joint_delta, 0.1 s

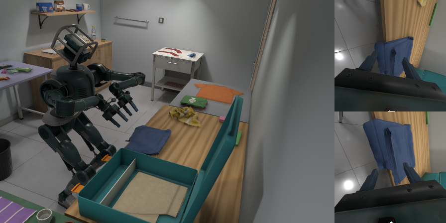R joints 103 39 -108 138 -140 74 17, 426 -74 875, 71 21 -68, 69 -1 72, 70. L joints 84 35 -88 137 -140 99 173, 421 88 877, 72 -2 -70, 67 -24 70, 70. Torso joints 263. Base. Camera 1092 -1257 1646, -27 85 -45, 93 34 9

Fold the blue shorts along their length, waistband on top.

R501500501500502500500500 L502500500500502500500500 T475 B500500500
